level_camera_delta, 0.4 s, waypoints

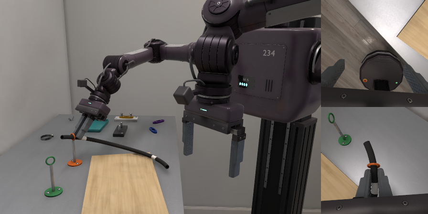R -265 312 826, -41 74 -54, -79 0 61, 11. L 101 239 501, 0 100 0, -63 0 78, 110. Camera 407, 0 25 97, 100 -1 0

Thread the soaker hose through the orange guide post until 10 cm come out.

R500499498500500500496 L500500500500500500500
